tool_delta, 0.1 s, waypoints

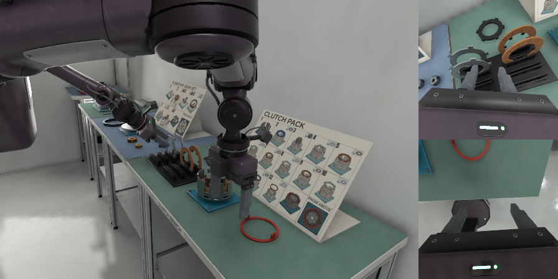R 56 332 528, 0 100 0, 58 0 -82, 88. L -162 371 1028, 65 66 38, 22 32 -92, 41. Base. Camera 495, 1 33 94, 100 -3 0

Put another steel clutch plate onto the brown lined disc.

R500501500 L491499511502501478500 B501500500
